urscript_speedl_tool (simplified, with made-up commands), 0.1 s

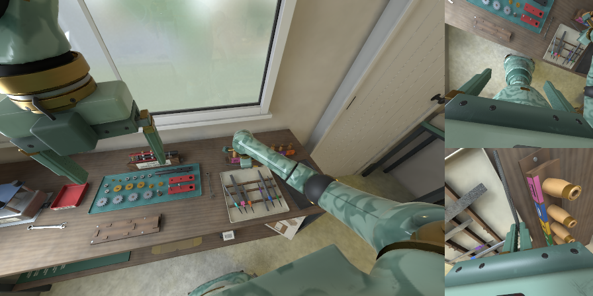R 123 589 443, 22 96 20, 1 -20 98, 6. L -162 193 144, 1 100 1, 95 -1 31, 110. Base. Camera 1349, 0 73 69, 100 0 0

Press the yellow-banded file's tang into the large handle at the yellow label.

right: speedl(in_tool([-0.047, 0.093, -0.089, -0.81, 0.66, 1.37]), a=5)
right: rq_move(255)
left: speedl(in_tool([0.000, 0.000, 0.000, 0.00, 0.00, 0.00]), a=5)
left: rq_move(0)
set_base([0.000, 0.000, 0.00])
